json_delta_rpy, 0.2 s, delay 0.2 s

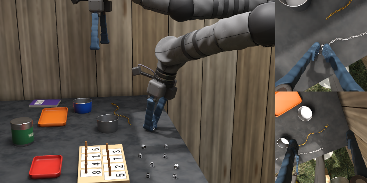R 614 -527 238, 0 0 -100, -50 -87 0, 124. L 535 -228 16, 18 -23 -96, -80 -60 0, 8. Camera 977 886 459, -33 -91 -27, -94 34 -1

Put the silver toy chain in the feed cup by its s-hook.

{"right": {"position": {"x": -0.1, "y": -0.1, "z": 0.0}}, "left": {"position": {"x": 0.0, "y": -0.1, "z": 0.0}, "grip": 0.07}}
